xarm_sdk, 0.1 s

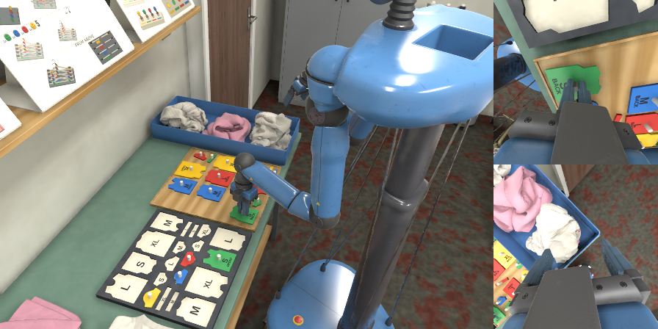R 517 -308 227, 41 -9 -91, -21 -98 0, 94. L 347 230 37, 0 0 -100, 100 1 0, 11. Base. Camera -355 1058 1105, 51 -60 -62, -75 -66 2
right.set_servo_cartesian([517.1, -308.2, 227.2, -179.9, -25.0, -12.0])
right.set_gripper_position(850)
left.set_servo_cartesian([346.6, 229.9, 37.3, -179.8, -0.1, 90.4])
left.set_gripper_position(99)
base.move(0.0, 0.0, 0.0)

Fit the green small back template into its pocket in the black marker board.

right.set_servo_cartesian([517.2, -308.2, 227.2, -179.9, -25.0, -12.0])
left.set_servo_cartesian([346.7, 230.4, 54.6, -179.8, -0.1, 90.1])
left.set_gripper_position(1)
